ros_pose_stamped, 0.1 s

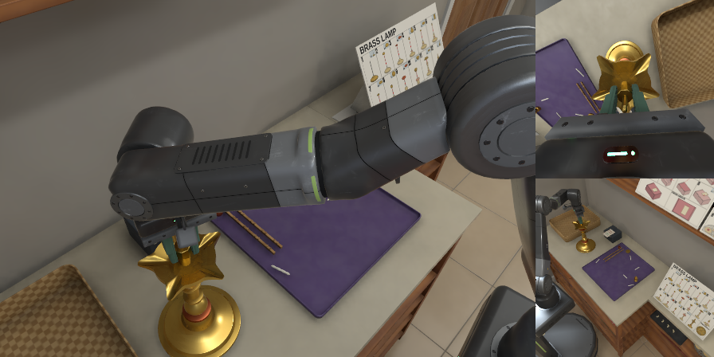R 605 273 272, 0 0 -100, 38 93 0, 25. Base. Camera 265 489 835, 43 -54 -72, -78 -63 1
pose: {position: {x: 0.6049, y: 0.2734, z: 0.2717}, orientation: {x: 0.192, y: 0.981, z: -0.001, w: 0.001}}
gripper: {position: 0.0253}
base: {forward: 0.0000, left: 0.0000, turn_left: 0.000}

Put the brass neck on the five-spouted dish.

pose: {position: {x: 0.6066, y: 0.2738, z: 0.2706}, orientation: {x: 0.428, y: 0.904, z: -0.002, w: 0.000}}
gripper: {position: 0.0005}
